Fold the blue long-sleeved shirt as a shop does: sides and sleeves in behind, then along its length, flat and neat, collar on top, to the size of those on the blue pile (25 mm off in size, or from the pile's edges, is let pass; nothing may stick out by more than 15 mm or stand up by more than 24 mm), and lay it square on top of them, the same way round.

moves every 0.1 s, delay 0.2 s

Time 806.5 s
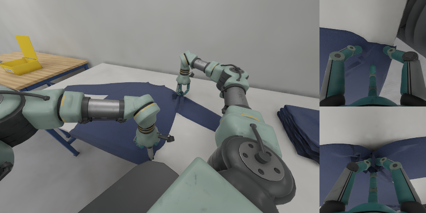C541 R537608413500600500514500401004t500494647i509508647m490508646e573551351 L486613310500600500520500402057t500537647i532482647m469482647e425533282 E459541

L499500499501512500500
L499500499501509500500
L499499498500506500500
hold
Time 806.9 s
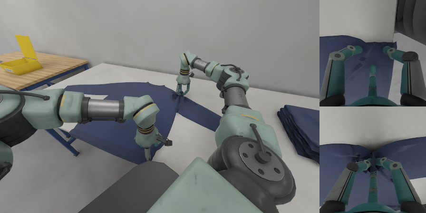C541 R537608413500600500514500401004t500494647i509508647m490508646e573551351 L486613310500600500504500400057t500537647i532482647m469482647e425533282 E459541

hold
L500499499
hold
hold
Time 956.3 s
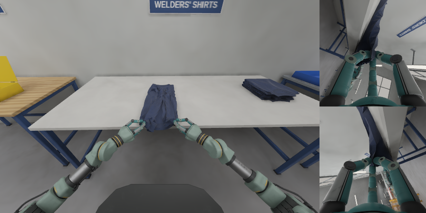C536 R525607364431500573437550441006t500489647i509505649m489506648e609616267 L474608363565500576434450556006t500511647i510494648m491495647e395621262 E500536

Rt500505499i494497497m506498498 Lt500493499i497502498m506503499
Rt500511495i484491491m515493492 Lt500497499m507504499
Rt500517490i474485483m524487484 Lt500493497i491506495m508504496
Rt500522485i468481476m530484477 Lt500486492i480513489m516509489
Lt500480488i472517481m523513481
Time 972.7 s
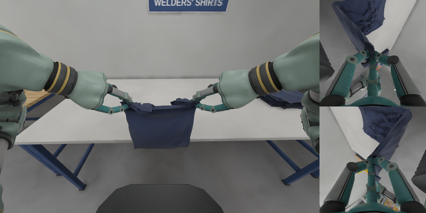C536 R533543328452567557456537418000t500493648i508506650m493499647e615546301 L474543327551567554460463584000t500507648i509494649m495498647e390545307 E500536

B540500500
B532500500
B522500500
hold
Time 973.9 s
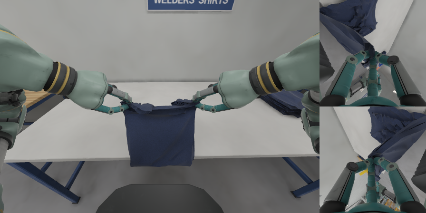C535 R530544326451567556457537418000t500493648i508506650m493499647e613547303 L472544324550567555458463583000t500507648i509494649m495498647e388545305 E500536

R500499498 L500499498
hold
R500499500
hold
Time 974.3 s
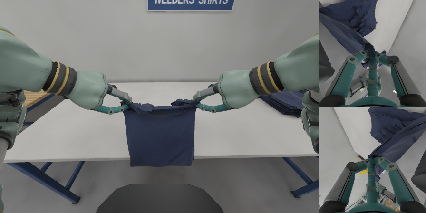C535 R530544325451567556457538418000t500493648i508506650m493499647e613546304 L472544323550567555458463583000t500507648i509494649m495498647e388545306 E500536

hold
hold
hold
hold
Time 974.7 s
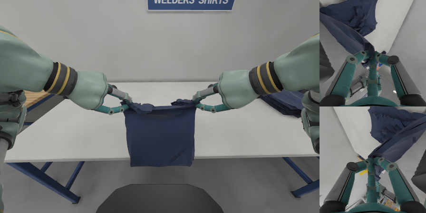C535 R530544325451567556457538418000t500493648i508506650m493499647e613547303 L472544324550567555458463583000t500507648i509494649m495498647e388545305 E500536

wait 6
R500499500 L500499500
R500500501 L500500501
R500502504499500499500 L500501504499499501500
R499503507498501498500 L499503507498499502500
R499505510497501498500 L499504510497499502500
R499506512497501498500 L499506512497499503500
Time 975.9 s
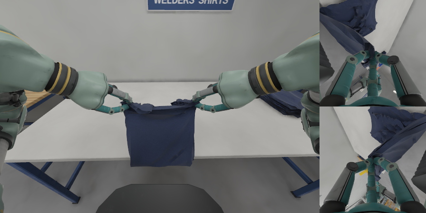C535 R530544326451567556457538418000t500493648i508506650m493499647e613547303 L472544324550567555458463583000t500507648i509494649m495498647e388546306 E500536

R499508515497501497500 L500508515497498503500
R499509516496502497500 L500509516497498503500
R499510518496502496500 L500510518496497503500
R499511519496502496500 L499511519496497504500
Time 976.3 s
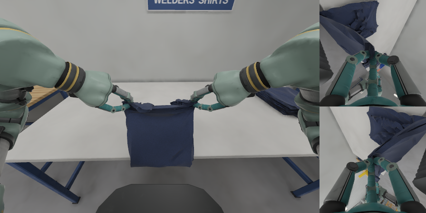C535 R530547330453570554458536417000t500493648i508506650m493499647e612547304 L471547328547571553458465584000t500507647i510494649m495498647e388546306 E500536

R499512520496502496500 L499512520496497504500
R499512520495502496500 L500512520496497504500
R499513520495502496500 L500513520496498504500
R499513520495502496500 L500513520495497504500
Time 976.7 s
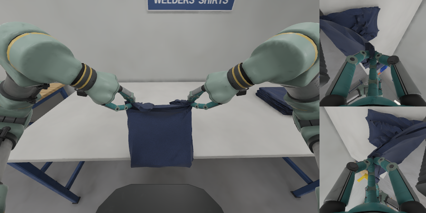C535 R529551336458575551457533416000t500493648i508506650m493499647e610548306 L471551335543575551457467584000t500507647i510494649m495498647e389547307 E500536

R499513520496502496500 L500514520495497504500
R499513520496502496500 L500514520496497504500
R499514519496502496500 L499514519496498504500
R499514519495502496500 L499514519496498504500
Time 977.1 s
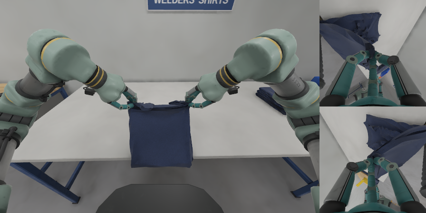C535 R529556343462579547457530415000t500493648i508506650m493499647e608548307 L471556342538579548456470585000t500507647i510494649m495498647e391548308 E500536

R499514518495502496500 L499514519495497504500
R499515518495503496500 L500514519495497504500
R499515518495503496500 L500515518494497504500
R500515519495503496500 L500516518494497504500
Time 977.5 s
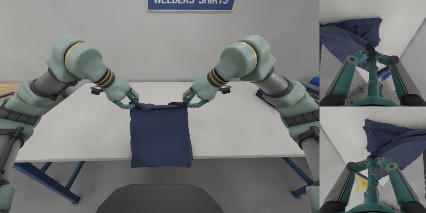C535 R529561350467584544457527414000t500493648i508506650m493499647e605549309 L471561348533583544455473585000t500507647i510494649m495498647e393548309 E500536

R499516519494503496500 L500516518495497504500
R499516518494503496500 L500516518495497504500
R499516517495503496500 L500516517495497504500
R500517517495503496500 L500517517495497504500
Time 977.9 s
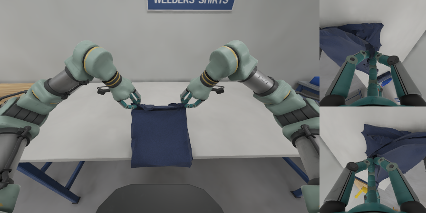C535 R529567356472588539455524414000t500493648i508506650m493499647e602549311 L470567355528588540453476585000t500507647i510494649m495498647e396549311 E500536

R500517517495503496500 L500517517495497504500
R500517517495504496500 L500517517495497504500
R499517516495504496500 L499518516494497504500
R499517516495503496500 L500518516494497504500
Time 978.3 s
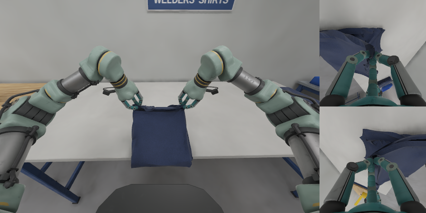C535 R529573362477591534453520414000t500493648i508506650m493499647e598550314 L471573361523591535451480585000t500507647i510494649m495498647e400549313 E500536

R499518515495503497500 L500518515494497504500
R499519515495503497500 L500518515495497504500
R500519514494503497500 L500518514495497503500
R500519514494503497500 L500519514495497503500
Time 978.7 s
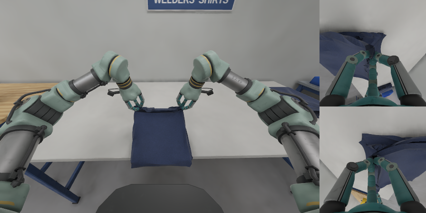C535 R528579368482594529451517415000t500493648i508506650m493499647e594550316 L470579366518594529449483585000t500507647i510494649m495498647e404550316 E500536

R500518513495503497500 L500519513495497503500
R499518512496503497500 L500518512495497503500
R499516511496502497500 L500516511496497503500
R500514509496502497500 L500514509497498503500
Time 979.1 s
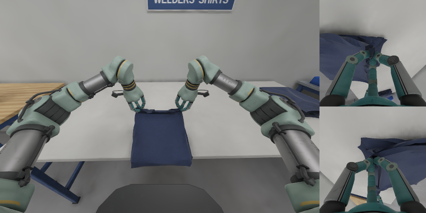C535 R528586372486596523448513415000t500493648i508506650m493499647e589551318 L470586371513596523447487584000t500507647i510494649m495498647e408551318 E500536

R500512507497502498500 L499512507497498502500
R500510506498502498500 L499510506
R500507504 L500507504498499501500
R499504502499500499500 L500504502
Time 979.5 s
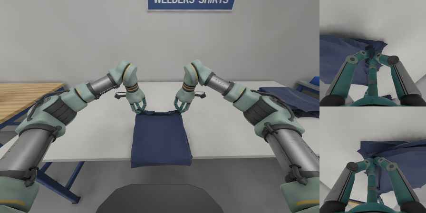C535 R528591376490598519447511416000t500493648i508506650m493499647e585552320 L470591374510598519445489583000t500507647i510494649m495498647e412552319 E500536

R500501501
hold
L500499499
hold
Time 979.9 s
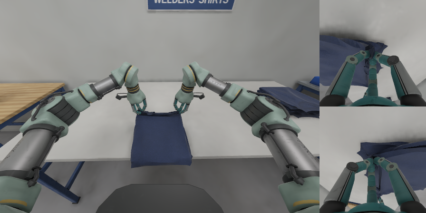C535 R528594377491598517446510416000t500493647i508506650m493500647e583553320 L470594376509598517445490583000t500507647i510494649m495498647e414553320 E500536

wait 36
R500500500500501500500 L499500500
R500501501499501500500 L499501502499500501500
R500504503498501499500 L499503505498499501500
R500506505 L500505507498499502500
